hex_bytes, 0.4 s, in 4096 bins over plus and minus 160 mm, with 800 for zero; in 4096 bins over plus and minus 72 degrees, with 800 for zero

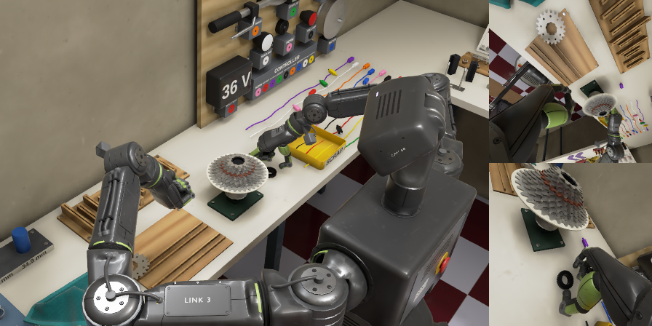R 128 1045 1263, 0 100 -1, -100 0 0, 31, tips 16 15 107, 16 79 108, 6 43 74, -10 41 64, -21 40 57. L -76 841 975, 64 20 74, 4 -97 23, 0, tips 33 -78 94, 29 -110 121, 5 -40 64, -10 -38 59, -22 -38 55. Base. Camera 1067, 3 63 77, 100 -5 0

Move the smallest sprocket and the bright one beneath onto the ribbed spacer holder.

8047FC39480A7FE84CAC88008008008008008008008008008017EC8177F97FF80E7FE80180C800800800FFF800800800800800800800800800800800800800800800800800800
